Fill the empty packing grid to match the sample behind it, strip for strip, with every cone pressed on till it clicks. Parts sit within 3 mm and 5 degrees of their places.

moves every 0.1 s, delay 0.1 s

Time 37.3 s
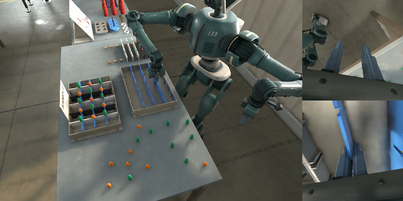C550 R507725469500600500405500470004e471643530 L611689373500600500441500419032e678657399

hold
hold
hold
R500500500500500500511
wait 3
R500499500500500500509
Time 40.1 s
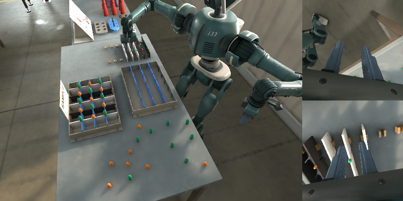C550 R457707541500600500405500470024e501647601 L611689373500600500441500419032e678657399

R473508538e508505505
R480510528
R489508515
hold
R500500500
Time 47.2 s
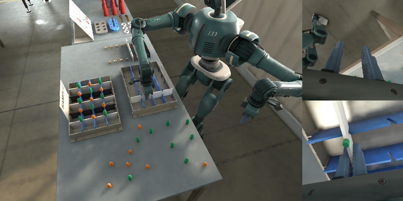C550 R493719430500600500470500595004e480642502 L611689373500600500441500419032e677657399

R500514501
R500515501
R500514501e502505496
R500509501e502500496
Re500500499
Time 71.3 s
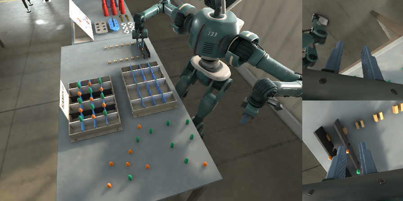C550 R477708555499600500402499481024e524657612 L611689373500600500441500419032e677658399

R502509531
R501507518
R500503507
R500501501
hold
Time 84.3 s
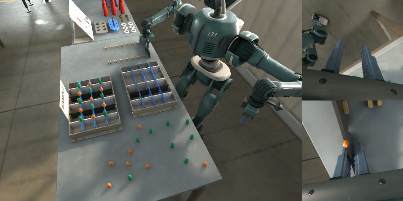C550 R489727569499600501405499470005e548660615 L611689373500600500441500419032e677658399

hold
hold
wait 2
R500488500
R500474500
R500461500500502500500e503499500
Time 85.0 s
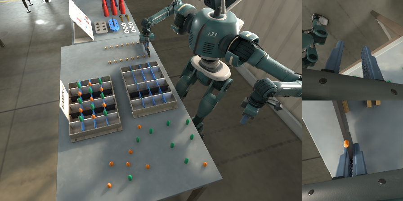C550 R489721569499600500405499470004e549659615 L611689373500600500441500419032e677658399

R500455497500506500500e498501499
R498462485500514499500e483500500
R497475470501521499500e465499499
R495489458501524499500e452497496
R493497451500525500500e443493490
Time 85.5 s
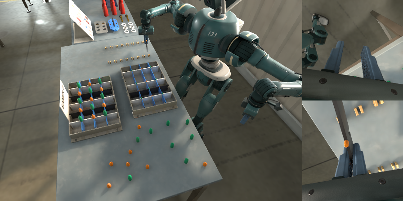C550 R488705558500600501400500498004e536658615 L611689373500600500441500419032e677658399

R494500448500525500500
R494501447500524500500
R494501447500524500500
R494501447499525500500
R494500447499525499500
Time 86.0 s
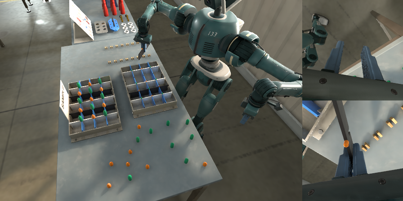C550 R485706532501600502407500537004e509651606 L611689373500600500441500419032e677657399

R493500448500524499500
R493501447500524500500
R493501447500525500500
R493500447500525500500e467483446
R493500447500525500500e473485446
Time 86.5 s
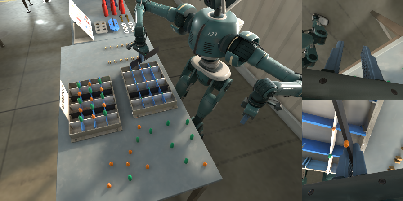C550 R482706504502600502433500574004e483640581 L611689373500600500441500419032e677657399

R493500448500524500500e479489447
R494501451499523500500e485494451
R495503461499518500500e491495462
R496505474500512500500e495498474
R498506487500506500500e497503487
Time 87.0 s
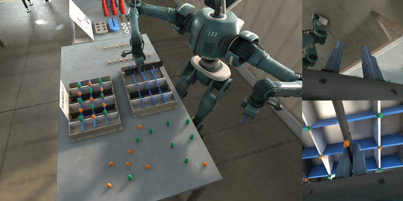C550 R479707479503600501466500594004e473635554 L611689373500600500441500419032e677657399

R499507496e498505496
Re500502500
R500502501
R500500500
hold
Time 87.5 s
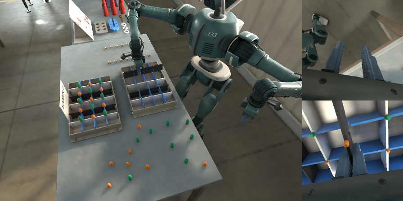C550 R479709478503600501469500595004e472636551 L611689373500600500441500419032e677658398

hold
R500503500500501500500
R500505500
R500507500
R500509500
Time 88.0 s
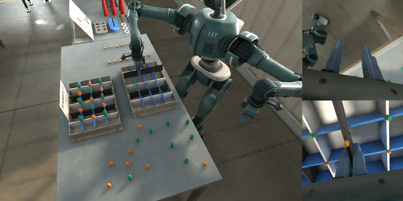C550 R479711478503600501470500595004e472636550 L611689373500600500441500419032e677658398

R500510500
R499509500
R498506500
R497503499
R498502499
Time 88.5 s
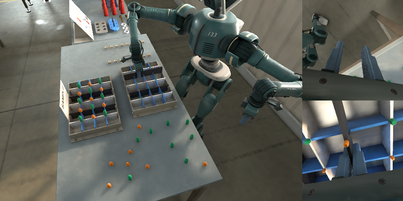C550 R478715477503600501470500595004e472638550 L611689373500600500441500419032e677658398

R500502500499500501500
R500503500499500502500
R500504500499500502500
R501506500
R501508501500500501500
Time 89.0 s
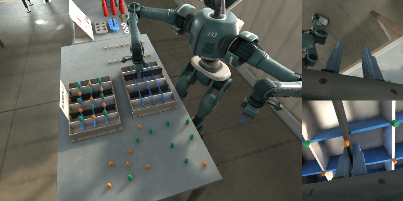C550 R478717477501600500470501595004e472639550 L611689373500600500441500419032e677658398

R501511501
R501514500
R500515500
R500513500
R500508500
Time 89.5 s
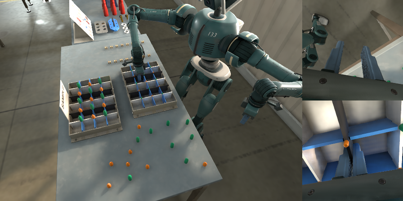C550 R478724477500600500470500595004e471642548 L611689373500600500441500419032e677658398

hold
hold
R501501500500500500511 L500507500e503496503
R501499500500500500520 L500513499e504495504
R500488500 L501515499e504497504
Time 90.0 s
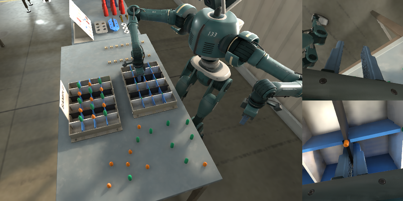C550 R479725477500600500470500595010e471642548 L611691373500600500441500419032e678657399

R500474500 L501513499
R500459503 L501508500
R501451508
R504458524e508484530
R506470540e513490544
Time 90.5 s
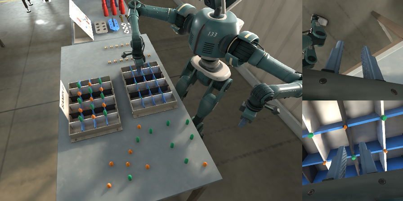C550 R479707480500600499470500595024e472637553 L611696372500600500441500419032e679657400

R507479550
R508484553
R508485553
R508485554
R508485554
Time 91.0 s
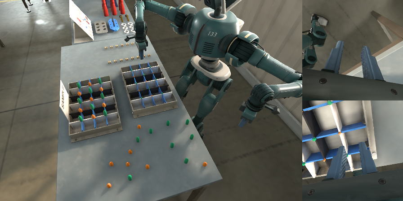C550 R482696507500600499470501595024e483637580 L611695372500600500441500419032e679657400

R507486552
R506488542
R505492531
R502496517
hold
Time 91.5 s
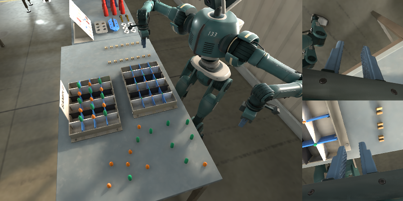C550 R485689529500600499470501595024e502648601 L611695372500600500441500419032e679657400

hold
hold
B500500499
B500500493
B501499482
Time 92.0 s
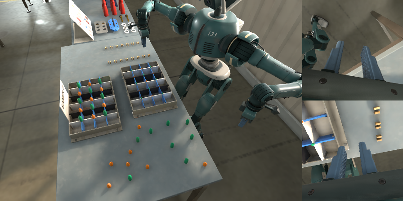C550 R485689530500600500470500595024e503649602 L611695372500600500441500419032e679657400

B502498468
B502497456
B502497445
B502496436
B503496429
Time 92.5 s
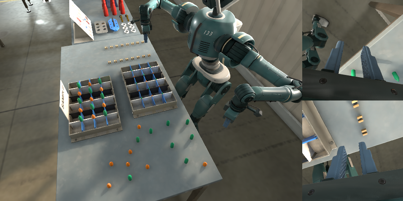C550 R489689546500600500485500599024e515649613 L589695372500600500430500429032e664657391

B503495425
B503495424
B503495425
B503496428
B503497433
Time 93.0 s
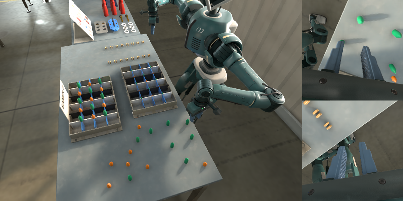C550 R503689575500600500513500599024e546649632 L551695379500600500413500451032e628657377

B503497441
B502497451
B501497462
B501498475
B501500488
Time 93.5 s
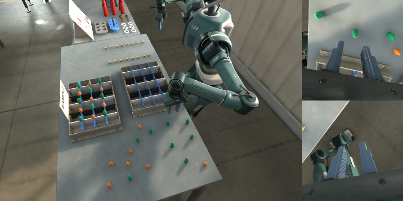C550 R516689592500600500532500595024e573649640 L526695391500600500405500469032e597657373

hold
hold
hold
hold
hold
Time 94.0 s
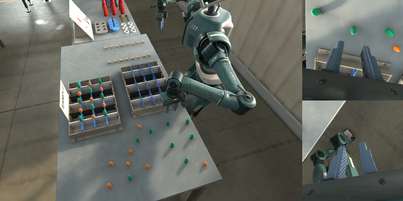C550 R517689592500600500532500595024e574649640 L525695391500600500405500469032e597657373

hold
L499511500
L499523501500501500500
L498535501
L497541502500501500500
L497537502500501500500e499498499
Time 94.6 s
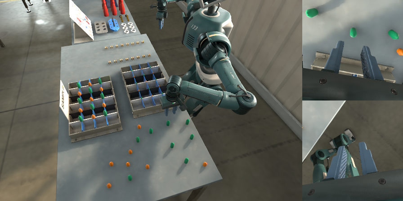C550 R517689592500600500532500595024e574649640 L525704391500600500405500470032e598656373

L498526501500501500500e497502500
L499513500e499502500
L500504500
hold
hold
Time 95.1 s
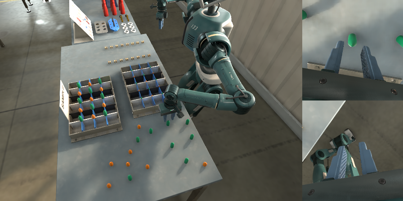C550 R517690592500600500532500595024e574649640 L524716392500600500404500471032e596656373

L500512500e497494499
L500525500e494487497
L500529500e490487497
L500526500e492490497
L500515500
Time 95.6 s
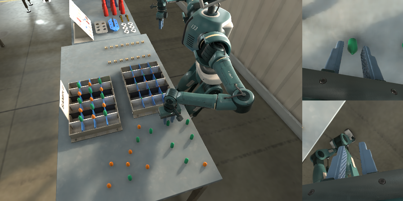C550 R517689592500600500532500595024e574649640 L524725392501600500404501471032e594652372

L500506500
hold
L500500500500501500468
hold
hold
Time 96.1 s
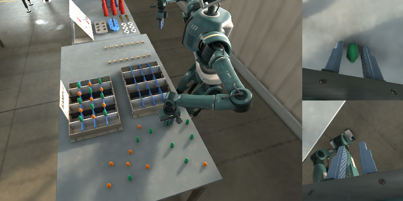C550 R517689592500600500532500595024e574649640 L524729392500600500404500472025e593651372

hold
hold
hold
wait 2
L500487500
L500473501
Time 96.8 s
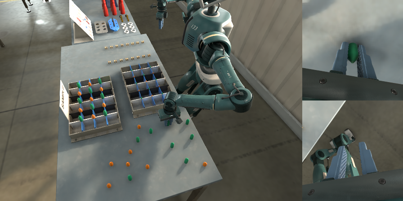C550 R517689592500600500532500595024e574649640 L524729392500600500404500472017e593651372

L499461506
L497457513
L493468528
L490484543
L488494551
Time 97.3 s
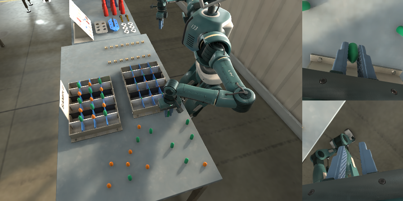C550 R517689592500600500532500595024e574649640 L522710400500600500404500472017e589649371

L487498553
L487499553
L488499553e443484507
L488499553e440481512
L487499553e437482520
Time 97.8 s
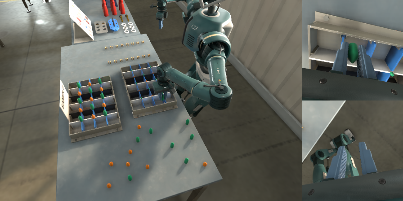C550 R517689592500600500532500595024e574649640 L516709426501600500404501472017e566643371

L487499553
L487499552
L487499552
L488499553
L487499553e453493544
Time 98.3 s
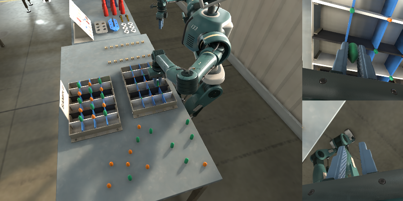C550 R517689592500600500532500595024e574649640 L509709454501600500404501472017e534636385

L487499553e458495547
L487499553e464496547
L488499552
L488499552
L488499550
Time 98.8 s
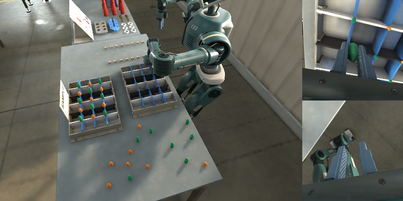C550 R517689592500600500532500595024e574649640 L502708482501600500404501472017e512634410

L490499541
L493499529
L496503515
L498507505
hold
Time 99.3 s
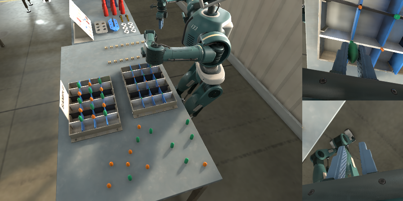C550 R517689592500600500532500595024e574649640 L498709501501600500404501472017e504635428

L500502499
hold
hold
L501501500
L502503500
L501504501499500500500
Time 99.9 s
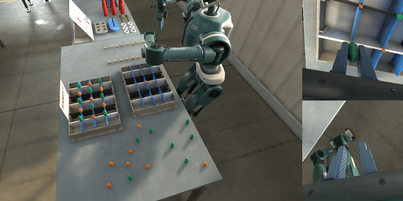C550 R517689592500600500532500595024e574649640 L498710501500600500404500472017e504636428

L500504501
L500505500
L500506500
L500505500
hold
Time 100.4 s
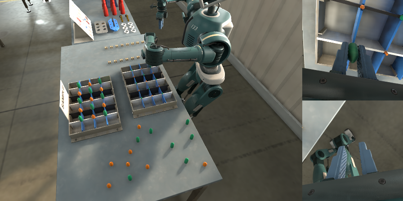C550 R517689592500600500532500595024e574649640 L498713502500600500404500472017e504638429

hold
hold
L500505500
L500510500
L500512500
L500513499
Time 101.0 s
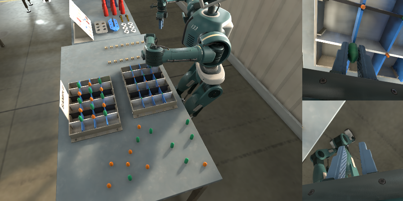C550 R517689592500600500532500595024e574649640 L498714502500600500404500472017e503639430

L500508499
L500501499
L500500499
hold
L500499500
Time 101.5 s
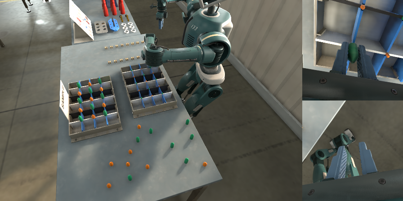C550 R517689592500600500532500595024e574649640 L498714501500600500404500472017e504639429

hold
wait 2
L500500500500500500510
L500500500500500500508
hold
hold
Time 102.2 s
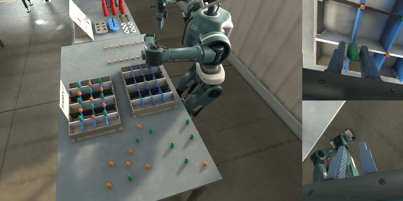C550 R517689592500600500532500595024e574649640 L498714502500600500404500472025e504639429

L502496496500500500507
L504488488
L504482475
L501482462e515485461
L497486453
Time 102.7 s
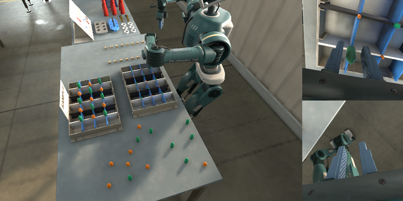C550 R517689592500600500532500595024e574649640 L499709494500600500404500472032e507634419

L494492449
L493496448
L492498448
L492498447
L492497447e534500463
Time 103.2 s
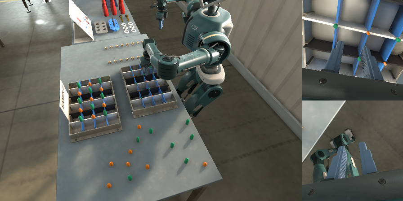C550 R517689592500600500532500595024e574649640 L496705470500600500404500472032e519634400

L491496448e534500468
L491497448e534504471
L491497448e533505475
L492497448e532503479
L492497448
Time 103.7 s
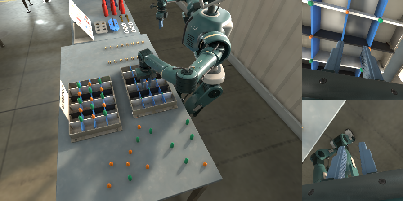C550 R517689592500600500532500595024e574649640 L491704438500600500404500472032e541636381

L491497448
L491497448500499500500
L492497448
L492500448
L491504449
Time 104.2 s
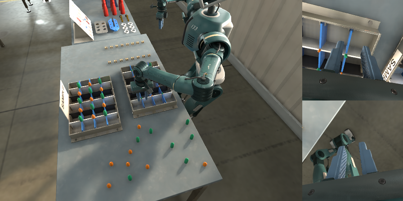C550 R517689592500600500532500595024e574649640 L487702410500600500404501472032e554639375

L492514453
L493526459e503503499
L495531468
L496526478
L498518488
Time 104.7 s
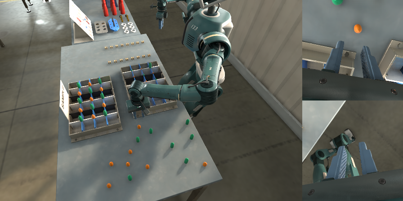C550 R517689592500600500532500595024e574649640 L484713389501600500404501472032e555642374

L499508495
hold
hold
L500513501
L499526500
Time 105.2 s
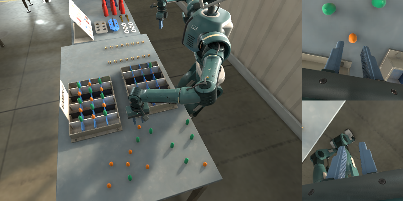C550 R517689592500600500532500595024e574649640 L483716386501600500404500472032e555642374

L499531500
L499527500
L500517500
hold
hold
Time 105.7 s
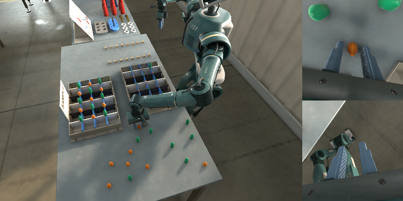C550 R517689592500600500532500595024e574649640 L483729387501600500404501472032e551646375

L500499501500500500468
hold
L500500500
hold
hold
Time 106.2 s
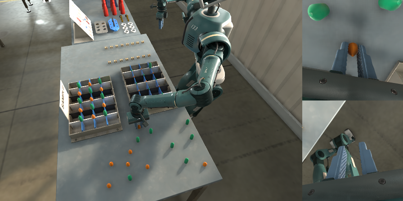C550 R517689592500600500532500595024e574649640 L483729387501600500404500472017e551646375

hold
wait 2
L500488500
L500475501
L500461505
L501457511
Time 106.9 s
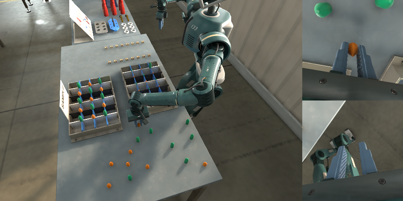C550 R517689592500600500532500595024e574649640 L483720387500600500404500472017e554644374

L500467527
L500482543e490491504
L500493551e485491506
L500497553
L500500553
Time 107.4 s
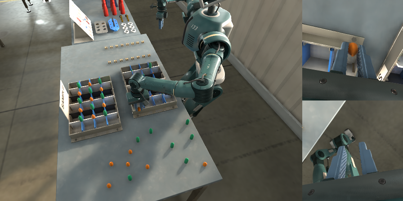C550 R517690592500600500532500595024e574649640 L483710409500600499404500471017e549639376

L499500553
L499499554
L500499554
L500499553e470492521
L500499553
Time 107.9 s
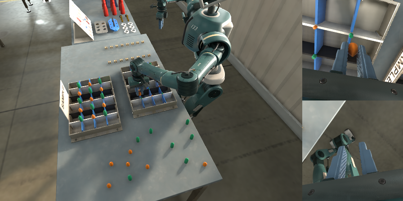C550 R517689592500600500532500595024e574649640 L483709438501600500404501471017e533637385

L500499553
L500500553
L499499553
L500499553
L500499553
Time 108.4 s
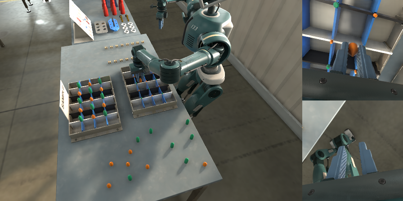C550 R517689592500600500532500595024e574649640 L482709463501600500404501472017e520636398

L500499553e475497541
L500499553e477498544
L500499551e481499543
L500500541
L499500529
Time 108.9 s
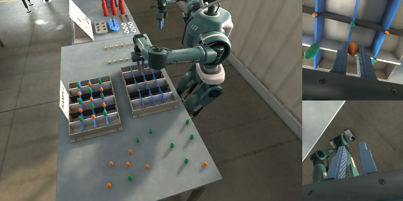C550 R517690592500600500532500595024e574649640 L482709491501600500404501472017e507635420

L500503515
L500506505
L500506500
hold
L500500500
